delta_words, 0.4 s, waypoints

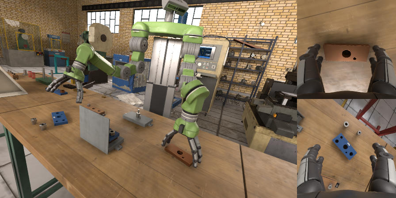R -395 246 654, -25 88 -40, -96 -27 1, 126, tips 18 -74 147, 18 74 147, -18 74 147, -18 -74 147. L 180 355 460, 0 100 0, 72 0 -69, 126, tips 18 74 147, 18 -74 147, -18 -74 147, -18 74 147. Base. Camera 375, 4 30 95, 99 -13 0

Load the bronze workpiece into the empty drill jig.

R right 0t500500500i500500500m500500500r500500500 L left 1 down 3 tipaway 0 close 12t500489500i500511500m500511500r500489500 B500500500
